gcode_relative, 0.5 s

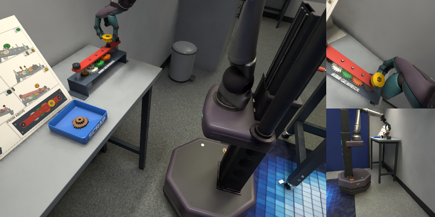R 604 0 967, 0 -1 -100, 100 -10 0, 33, tips 15 22 124, 24 70 125, 6 69 125, -10 43 56, -22 42 51. Base. Camera 230 742 1357, 11 -73 -68, -96 -25 10

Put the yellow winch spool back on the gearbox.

G91 G1 X-2.1 Y0.1 Z-14.4 A1.3 B-5.0 C0.2 S17.9
